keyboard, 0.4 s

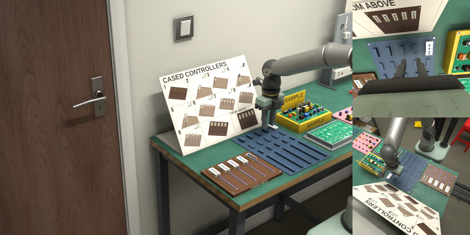R 341 804 1526, 0 100 0, 83 0 57, 28. Camera 857, -1 45 89, 100 2 0

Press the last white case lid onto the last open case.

> d29 f4 w46
